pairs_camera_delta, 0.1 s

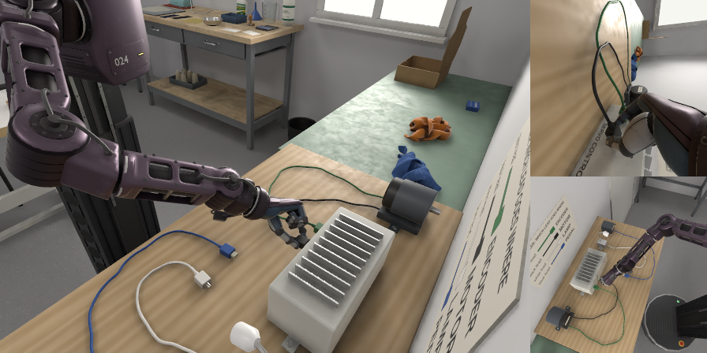R 71 129 643, 54 84 7, 63 -46 63, 8, tips 13 24 104, 13 52 105, 6 38 52, -8 35 47, -18 35 43. Camera 537, 3 -80 -59

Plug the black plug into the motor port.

position x=+0 y=+0 z=+0 grip=-8 thumb thumb_x=+4 thumb_y=+29 thumb_z=-13 index index_x=+5 index_y=-28 index_z=-14 middle middle_x=+0 middle_y=+0 middle_z=+0 ring ring_x=+0 ring_y=-1 ring_z=+0 little little_x=+0 little_y=+0 little_z=+0
